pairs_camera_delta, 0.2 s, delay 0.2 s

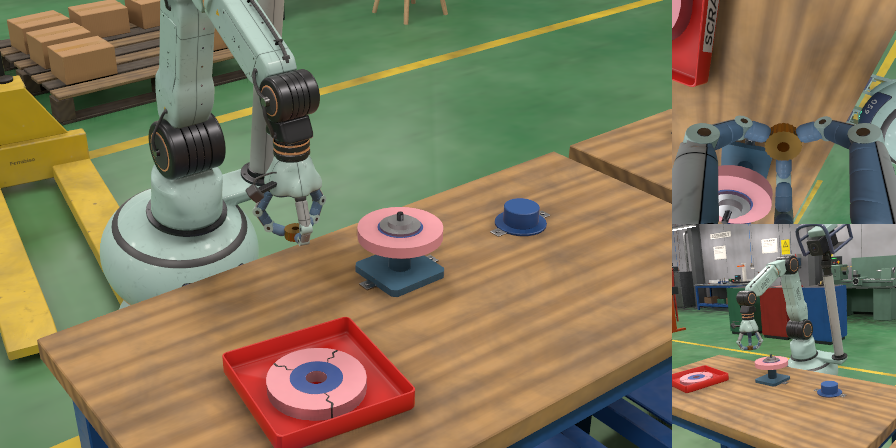R -68 20 1681, 2 88 47, -33 -44 83, 31, tips 0 -24 132, 20 11 132, -21 11 132. Base. Camera 1786, -2 -88 -48

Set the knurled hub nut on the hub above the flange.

position x=+71 y=-43 z=+4 rotation rx=-0.1 ry=-13.5 rz=-7.0 grip=-15 thumb thumb_x=+0 thumb_y=+8 thumb_z=-4 index index_x=-11 index_y=-6 index_z=-7 middle middle_x=+11 middle_y=-6 middle_z=-7 | base forward=+0 left=+0 turn_left=+0.0
